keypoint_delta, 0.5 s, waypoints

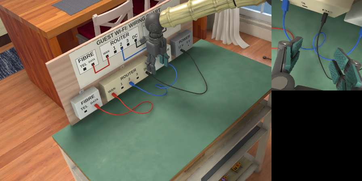R -5 810 1117, -3 100 4, 76 0 64, 70. Camera 970, -9 64 76, 99 13 0

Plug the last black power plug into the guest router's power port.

R522478474501500500501500500
